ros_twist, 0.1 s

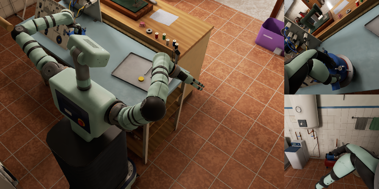R 369 -392 480, 68 -20 -71, -26 -96 2, 81, tips 13 -10 103, 18 89 104, 3 90 105. L 402 497 259, -17 -7 -98, -91 -37 19, 25, tips 13 -20 105, 20 -57 105, 6 -58 105. Base. Camera -447 -715 1438, 49 38 -79, 63 -78 1

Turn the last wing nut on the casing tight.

right_twist: {linear: {x: 0.002, y: -0.003, z: -0.002}, angular: {x: 0.00, y: 0.00, z: 0.00}}
right_gripper: {position: 0.081}
right_thumb: {thumb_x: 0.000, thumb_y: 0.000, thumb_z: 0.000}
right_index: {index_x: 0.000, index_y: 0.000, index_z: 0.000}
right_middle: {middle_x: 0.000, middle_y: 0.000, middle_z: 0.000}
left_twist: {linear: {x: -0.024, y: -0.007, z: -0.002}, angular: {x: -0.01, y: 0.00, z: 2.21}}
left_gripper: {position: 0.025}
left_thumb: {thumb_x: 0.000, thumb_y: 0.000, thumb_z: 0.000}
left_index: {index_x: 0.000, index_y: 0.000, index_z: 0.000}
left_middle: {middle_x: 0.000, middle_y: 0.000, middle_z: 0.000}
cmd_vel: {linear: {x: 0.000, y: 0.000}, angular: {z: 0.00}}
